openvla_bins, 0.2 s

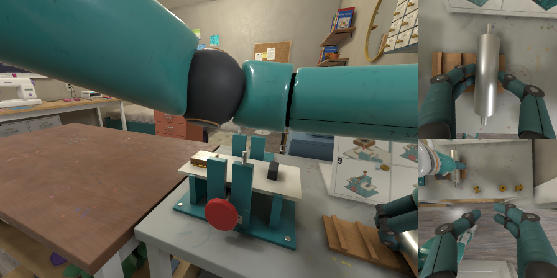R 365 55 -8, 16 74 65, 92 12 -37, 22, tips 0 -20 146, 12 19 146, -12 19 147. L 315 156 270, 17 74 65, 91 13 -39, 33, tips 0 24 144, 12 -26 147, -12 -26 147. Base. Head 46 19. Camera 268, 0 -95 -32

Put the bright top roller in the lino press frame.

128 128 128 128 128 128 45 128 128 128 128 128 128 128 128 128 128 128 128 128 128 128 37 128 126 127 128 130 126 128 130 127 128 128 128 128 128
